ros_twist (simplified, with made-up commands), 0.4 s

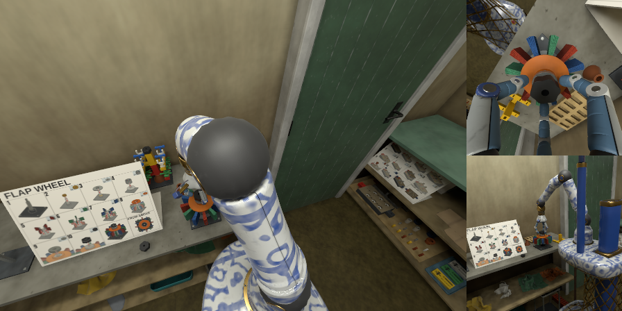R 416 138 146, 0 0 -100, 98 19 0, 57, tips 0 -37 147, 31 18 146, -32 19 147. Base. Camera 17 127 747, 67 -21 -72, -30 -96 0

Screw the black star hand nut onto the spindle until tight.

twist: {linear: {x: 0.000, y: 0.001, z: -0.001}, angular: {x: -0.01, y: -0.02, z: 2.02}}
gripper: {position: 0.057}
thumb: {thumb_x: 0.000, thumb_y: 0.000, thumb_z: 0.000}
index: {index_x: 0.000, index_y: 0.000, index_z: 0.000}
middle: {middle_x: 0.000, middle_y: 0.000, middle_z: 0.000}
cmd_vel: {linear: {x: 0.000, y: 0.000}, angular: {z: 0.000}}
